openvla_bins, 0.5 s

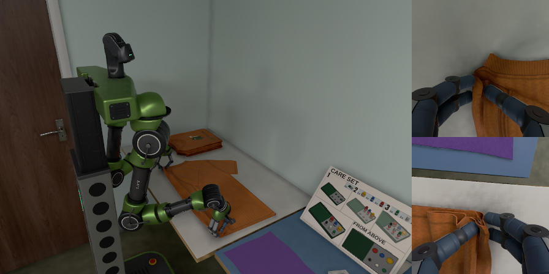R 58 428 1196, -9 92 39, -75 20 -63, 8, tips 0 -11 143, 12 14 145, -12 14 145. L -264 191 1683, -9 92 39, 95 -4 30, 11, tips 0 13 143, 12 -15 146, -12 -15 145. Base. Camera 919, 3 -91 -42

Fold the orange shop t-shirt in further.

128 126 127 128 128 128 149 128 120 128 128 135 128 128 135 128 127 126 126 128 128 128 148 128 136 128 128 121 128 128 121 128 128 128 128
